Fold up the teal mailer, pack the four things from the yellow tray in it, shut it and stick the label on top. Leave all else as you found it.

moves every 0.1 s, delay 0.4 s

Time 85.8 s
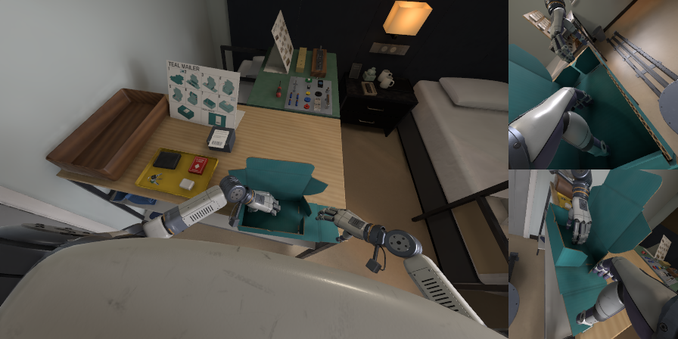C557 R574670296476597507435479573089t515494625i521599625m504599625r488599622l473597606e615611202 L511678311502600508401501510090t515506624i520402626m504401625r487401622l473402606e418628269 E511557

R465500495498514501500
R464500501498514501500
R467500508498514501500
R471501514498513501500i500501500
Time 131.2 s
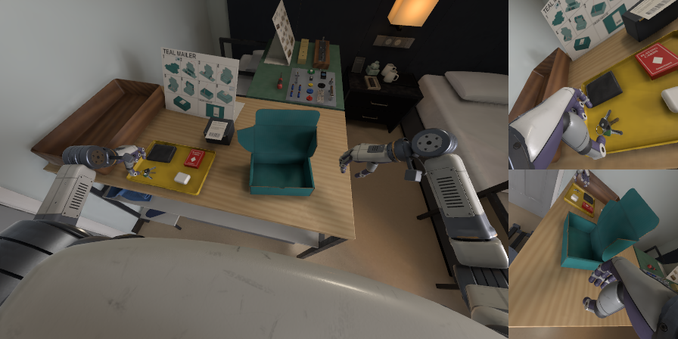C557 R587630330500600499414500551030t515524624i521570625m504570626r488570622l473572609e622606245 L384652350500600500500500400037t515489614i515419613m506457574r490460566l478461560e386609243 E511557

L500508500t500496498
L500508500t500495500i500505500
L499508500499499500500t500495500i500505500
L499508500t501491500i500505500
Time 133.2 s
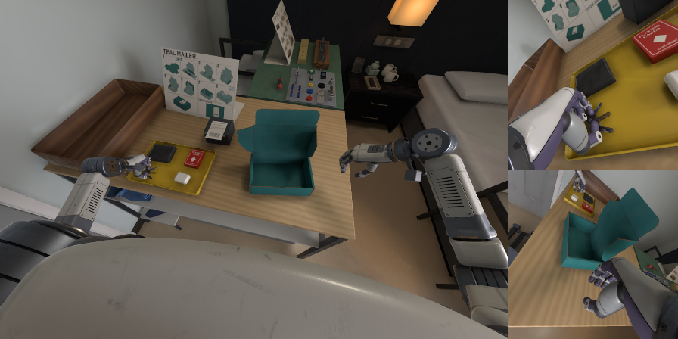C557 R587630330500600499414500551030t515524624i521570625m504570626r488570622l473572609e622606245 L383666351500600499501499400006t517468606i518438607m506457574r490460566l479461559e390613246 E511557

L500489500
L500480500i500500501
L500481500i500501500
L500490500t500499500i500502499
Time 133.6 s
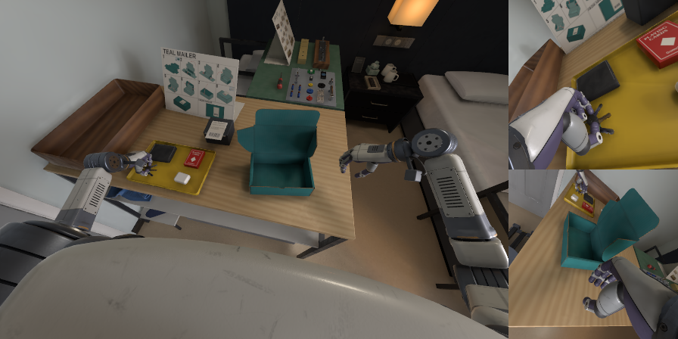C557 R587630330500600499414500551030t515524624i521570625m504570626r488570622l473572609e622606245 L383666354500600499501499400008t517469606i518436608m506457574r490460566l478461560e390613249 E511557

hold
hold
hold
L500493500t500503500i500497500
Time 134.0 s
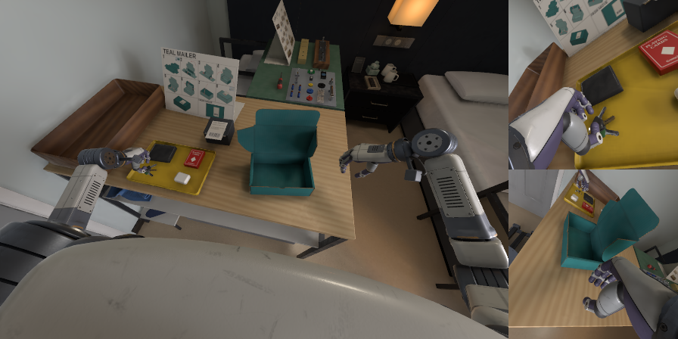C557 R587630330500600499414500551030t515524624i521570625m504570626r488570622l473572609e622606245 L383660354500600499501499400008t517469607i518436609m506457574r490460566l478461560e389611249 E511557

L501486499t500507501i500494500
L501481498
L501482498t499505500i499495500
L501481499t499504499i499496499
L501481499t499505500i499495500
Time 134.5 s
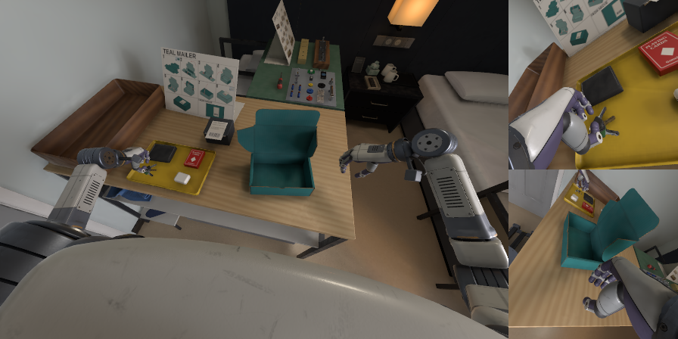C557 R587630330500600499414500551030t515524624i521570625m504570626r488570622l473572609e622606245 L383659354500600499501499400008t517470606i518436608m506457574r490460566l478461560e388610249 E511557

L501481498t499505500i499495500
L501482498t500504500i500495500
L501482498t499505500i499495500
L501482499t499505501i499495501
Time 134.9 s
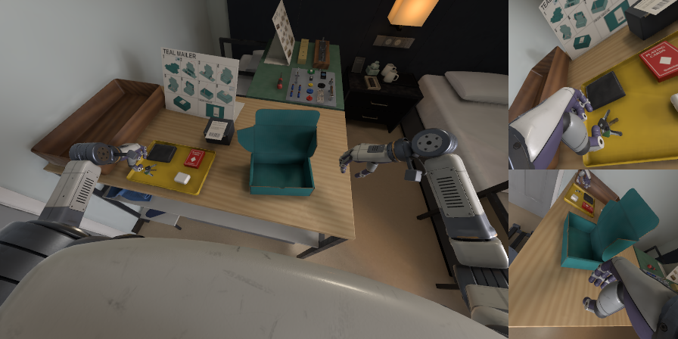C557 R587630330500600499414500551030t515524624i521570625m504570626r488570622l473572609e622606245 L384651354500600500501500400020t516477607i517429607m506457574r490460566l478461560e386608248 E511557

L501483499t499505503i499496503
L501485499
L501490499
Lt500501500
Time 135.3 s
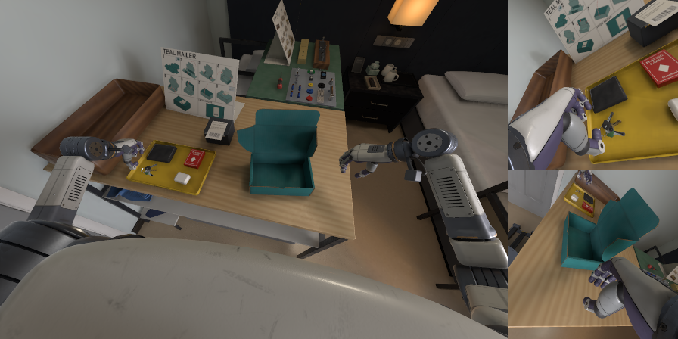C557 R587630330500600499414500551030t515524624i521570625m504570626r488570622l473572609e622606245 L384645353500600499501499400027t516482607i516423608m506457574r490460566l478461560e384606248 E511557

hold
hold
L499520501500499500500
L499539501e513515498
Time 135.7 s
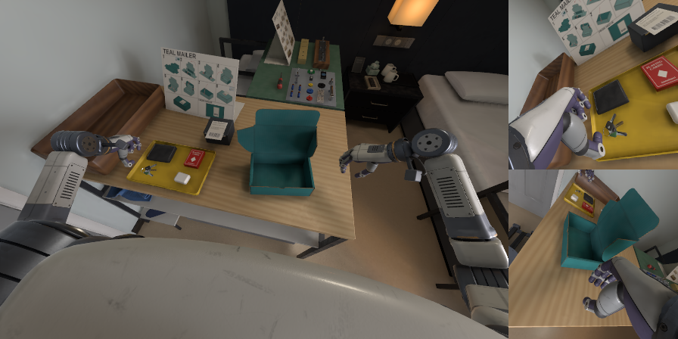C557 R587630330500600499414500551030t515524624i521570625m504570626r488570622l473572609e622606245 L384640353500600499501499400033t515486610i515420611m506457574r490460566l478461560e383605248 E511557

L500553501500499500500
L500550502501499500500
L500540501
L500527500
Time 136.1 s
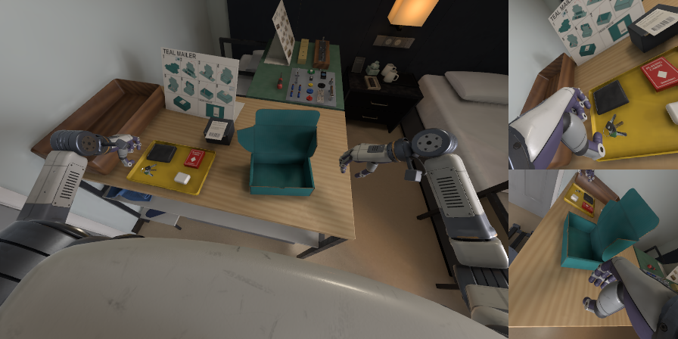C557 R587630330500600499414500551030t515524624i521570625m504570626r488570622l473572609e622606245 L384644353500600499502499400033t515486609i515420611m506457574r490460566l478461560e385607248 E511557

L500516500
L500513500
L500513500
L500512500
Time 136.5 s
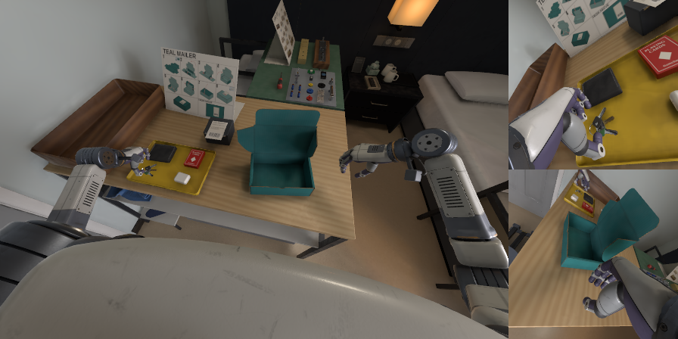C557 R587630330500600499414501551030t515524624i521570625m504570626r488570622l473572609e622606245 L384662353500600500503500400033t515486609i515420611m506457574r490460566l478461560e390612247 E511557

L500512498
Lt501495498i501505498
Lt501495497
L500510499
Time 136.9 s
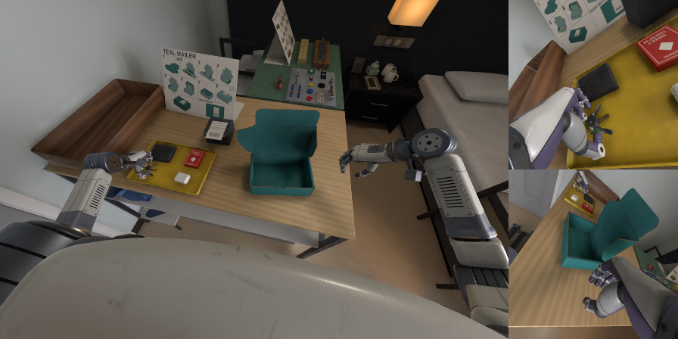C557 R587630330500600499414500551030t515524624i521570625m504570626r488570622l473572609e621606245 L384665354500600501503501400033t515486609i515420610m506457574r490460566l478461560e391614248 E511557

Lt501497499i501505500
Lt501496500
Lt500496500i500500501
Lt500497500i500500501
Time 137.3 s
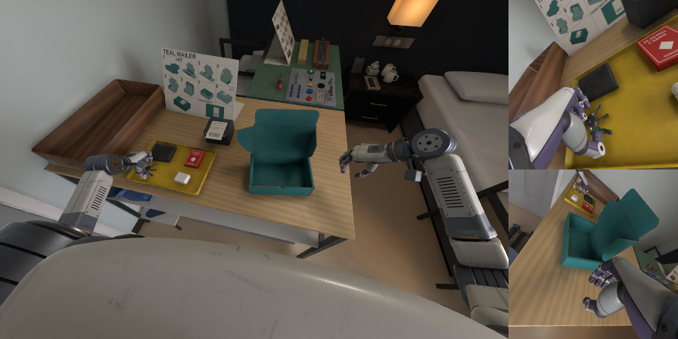C557 R587630330500600499414500551030t515524624i521570625m504570626r488570622l473572609e621606245 L384665354500600503503503400027t516482607i516422607m506457574r490460566l478461560e391614247 E511557

Li500500501
Lt500499500i500501500
Lt500503500i500501500
Lt500501500i501504500m500500499r500500499l500500499
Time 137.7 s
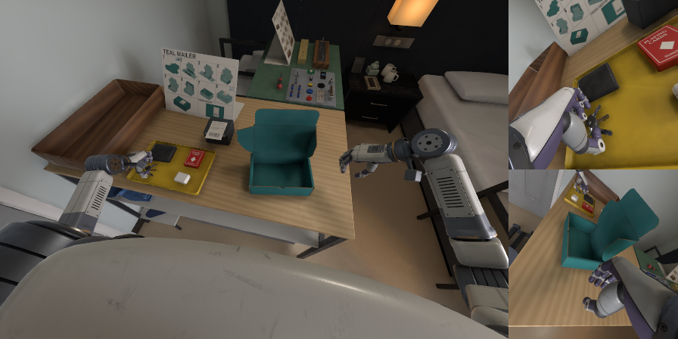C557 R587630331500600499414500551030t515524624i521570625m504570626r488570622l473572609e621606246 L384665354500600503503503400024t517478606i516421607m506457574r490460566l478461560e391614248 E511557

Lt500499499i501506499m500500497r500500497l501500497
Lt500497499i501507500
Lt500497499i501506500m500500497r500500497
Lm500500497r500500497l501500498
Lm500500497l501500498
Lm500500497r500500497l500500498
Lt500499500i501506500m500500497r500500497l500500498
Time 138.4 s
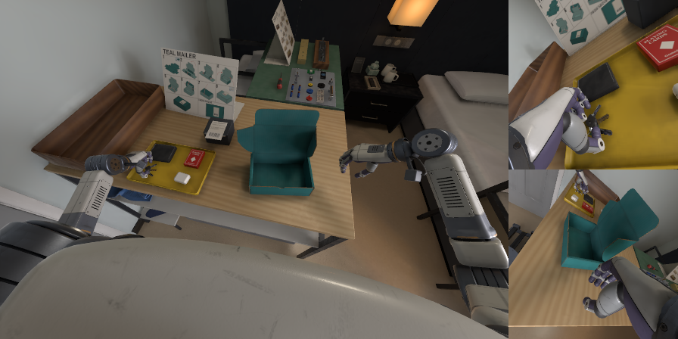C557 R587630330500600499414500551030t515524624i521570625m504570626r488570622l473572609e621606245 L384665354500600503503503400022t517477606i516423606m506457571r490460563l479461557e391614248 E511557

Lm500500497l500500498
Lt500499500m500500497r500499497l500499498
Lt500499500m500500497l500499498
Lt500499500i500505500m500499498
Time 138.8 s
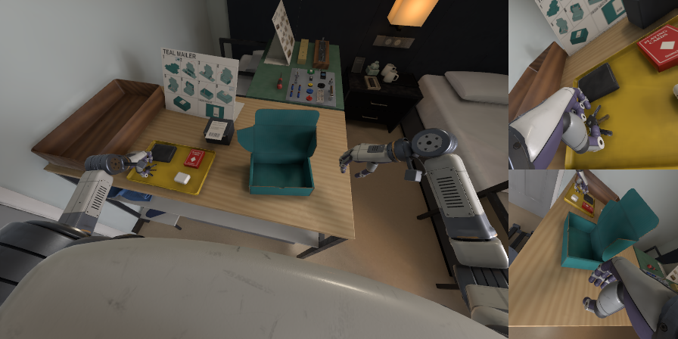C557 R587630330500600499414500551030t515524624i521570625m504570626r488570622l473572609e621606245 L384665355500600503503503400020t517475605i516423606m506457567r490460560l479461554e391614248 E511557

Lr500499499l500499499
Lt501499500i501505500m500499499l500499499
Lt501499500m500499499r500499499l500499499
Lt500498499i500504500r499499499
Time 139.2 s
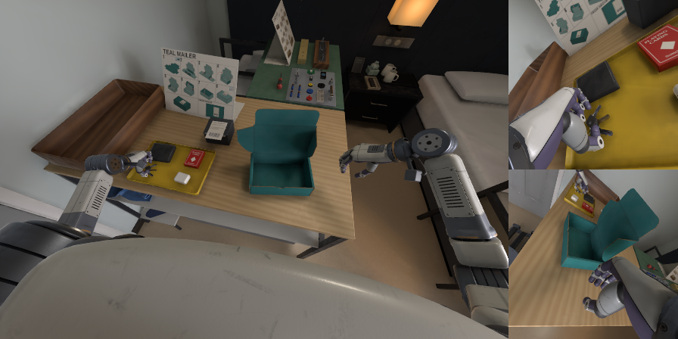C557 R587630330500600499414500551030t515524624i521570625m504570626r488570622l473572609e621606245 L384665355500600503503503400018t516474605i517425606m506457564r490459557l478460552e391614248 E511557

Lt500498500i500504501r499498499
Lt500498500i500503501
Lt500498500i500502501r500499500
Lt500497500i500502501
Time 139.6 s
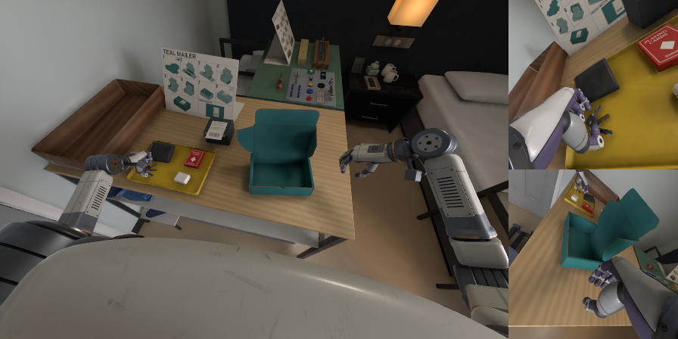C557 R587630331500600499414500551030t515524624i521570625m504570626r488570622l473572609e621606246 L384665354500600503503503400016t517473605i517429605m506455563r490458556l478458551e391614248 E511557

hold
Lt501497500i500502500
Lt501497500i500503500
Lt501497500
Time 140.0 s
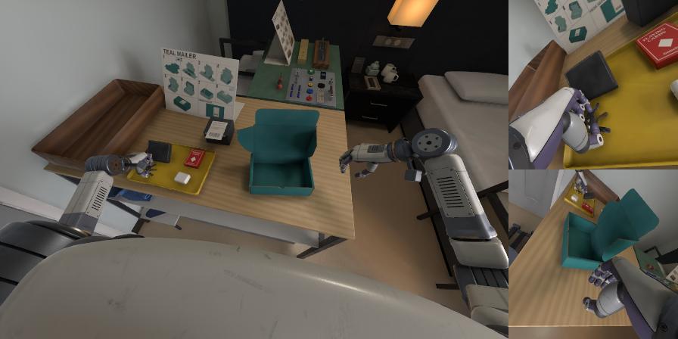C557 R587630330500600499414500551030t515524624i521570625m504570626r488570622l473572609e622606245 L384667353500600501503501400011t517470604i518433606m506455563r490457556l478458551e392614247 E511557

hold
Lt500498501i500502501
Lt500498501
hold
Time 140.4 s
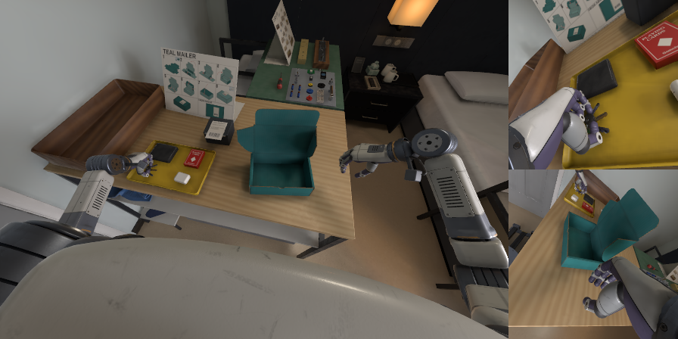C557 R587630330500600499414500551030t515524624i521570625m504570626r488570622l473572609e622606245 L384667353500600500503500400007t517467604i518436605m506455563r490457556l478458551e391614248 E511557

L499500500t501500501m500501503r500501502l500501501
L499496500t500507503i499496501m500502507r500501504l501502505
L499495500t500509503i499493502m500501507r500503507l500501506
L499494500t499509501m500500506r500502508l501501507
L499496499t499508500i499493501m500500506
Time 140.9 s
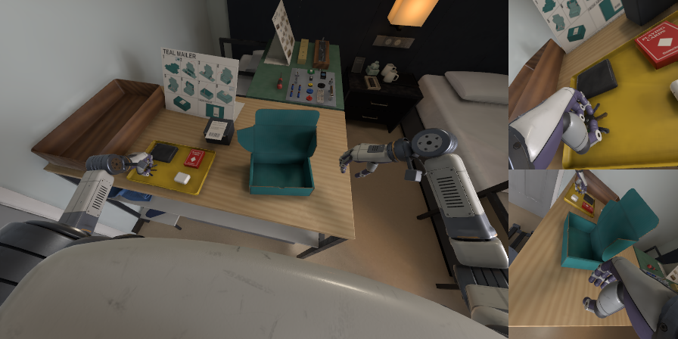C557 R587630330500600499414500551030t515524624i521570625m504570626r488570622l473572609e622606245 L384667353500600500503500400003t518464604i518438606m506455563r490457556l478459551e391614248 E511557

L499496500r500500502l501501503
L499497500t499507501i499494500r500500501
L500496501t499505500i499495500r500500501
L500497500t499506501i500494500
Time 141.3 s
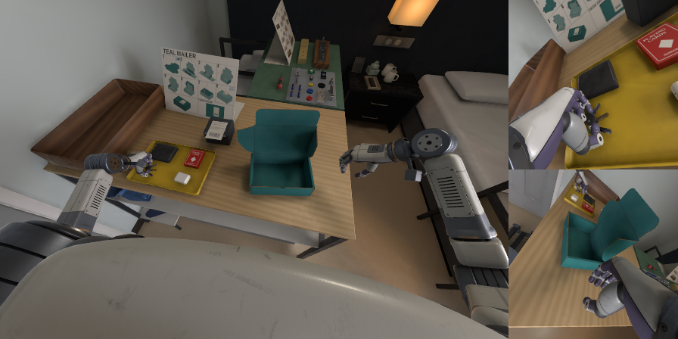C557 R587630330500600499414500551030t515524624i521570625m504570626r488570622l473572609e622606245 L384665353500600500503500400016t517474606i517431608m506456571r490460565l479460558e391613248 E511557

L499497500t499505501i499495501
L499497500t499505503i499496503
L499497500
hold
